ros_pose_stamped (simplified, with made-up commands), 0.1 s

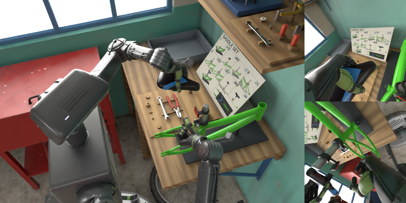R 400 106 1064, -15 98 10, -5 9 -99, 8, tips 17 31 106, 18 63 108, 7 43 74, -10 40 66, -22 39 59. L 457 269 1114, 17 -17 -97, -60 -80 3, 71, tips 15 -2 125, 21 -86 125, 4 -90 125, -13 -92 121, -28 -106 101. Base. Camera 153 -462 1898, 14 64 -75, 96 -28 -5
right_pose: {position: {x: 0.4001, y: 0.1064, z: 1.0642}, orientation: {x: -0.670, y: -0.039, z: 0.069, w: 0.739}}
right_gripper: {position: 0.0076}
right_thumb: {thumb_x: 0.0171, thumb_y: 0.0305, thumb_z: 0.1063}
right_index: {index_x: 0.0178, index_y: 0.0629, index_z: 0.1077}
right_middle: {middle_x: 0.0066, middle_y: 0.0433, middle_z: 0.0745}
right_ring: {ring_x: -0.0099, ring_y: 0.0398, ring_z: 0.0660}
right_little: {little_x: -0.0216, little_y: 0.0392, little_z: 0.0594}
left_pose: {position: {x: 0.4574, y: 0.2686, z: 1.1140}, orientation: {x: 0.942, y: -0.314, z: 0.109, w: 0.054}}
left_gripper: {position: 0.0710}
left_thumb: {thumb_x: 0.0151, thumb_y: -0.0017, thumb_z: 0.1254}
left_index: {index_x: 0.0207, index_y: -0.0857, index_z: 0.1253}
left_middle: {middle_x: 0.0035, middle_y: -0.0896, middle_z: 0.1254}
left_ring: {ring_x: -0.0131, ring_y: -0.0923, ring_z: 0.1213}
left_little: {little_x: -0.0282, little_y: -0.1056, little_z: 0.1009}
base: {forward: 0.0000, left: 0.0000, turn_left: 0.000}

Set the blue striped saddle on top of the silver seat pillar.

right_pose: {position: {x: 0.3998, y: 0.1062, z: 1.0635}, orientation: {x: -0.670, y: -0.039, z: 0.069, w: 0.738}}
right_thumb: {thumb_x: 0.0171, thumb_y: 0.0312, thumb_z: 0.1066}
right_index: {index_x: 0.0177, index_y: 0.0630, index_z: 0.1081}
right_middle: {middle_x: 0.0066, middle_y: 0.0434, middle_z: 0.0746}
right_ring: {ring_x: -0.0099, ring_y: 0.0399, ring_z: 0.0658}
right_little: {little_x: -0.0214, little_y: 0.0398, little_z: 0.0591}
left_pose: {position: {x: 0.4637, y: 0.2388, z: 1.1328}, orientation: {x: 0.964, y: -0.242, z: 0.102, w: 0.047}}
left_gripper: {position: 0.0561}
left_thumb: {thumb_x: 0.0154, thumb_y: -0.0311, thumb_z: 0.1245}
left_index: {index_x: 0.0201, index_y: -0.0679, index_z: 0.1236}
left_middle: {middle_x: 0.0040, middle_y: -0.0793, middle_z: 0.1243}
left_ring: {ring_x: -0.0119, ring_y: -0.0878, ring_z: 0.1215}
base: {forward: -0.0002, left: -0.0001, turn_left: 0.000}
